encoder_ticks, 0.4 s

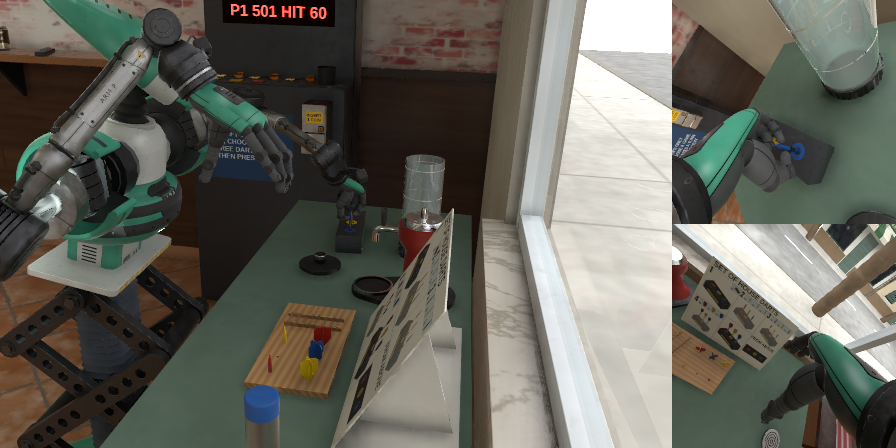R joints 112 79 -50 117 93 -105 36, 402 -327 406, 0 0 -100, 100 0 0, 96, tips 15 -12 123, 21 106 124, 4 106 125, -13 107 122, -28 104 102. L joints 116 77 -117 119 53 -91 103, 463 395 80, -9 4 -100, -52 -86 1, 6, tips 17 -32 107, 18 -62 108, 6 -43 74, -10 -40 66, -21 -39 60. Torso joints 198. Base. Camera 662 -1153 669, -14 92 -36, 99 16 2
3318,2950,1483,3375,3101,851,2460,96,15,-12,123,21,106,124,4,106,125,-13,107,122,-28,104,102,3366,2919,722,3405,2649,1011,3216,6,17,-32,107,18,-62,108,6,-43,74,-10,-40,66,-21,-39,60,198,0,0,2048

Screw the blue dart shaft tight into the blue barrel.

3321,2949,1485,3374,3103,847,2461,96,15,-12,123,21,106,124,4,106,125,-13,107,122,-28,104,102,3338,2783,745,3262,2826,844,3535,6,17,-32,106,18,-61,108,6,-43,74,-10,-40,66,-21,-39,59,197,0,0,2048
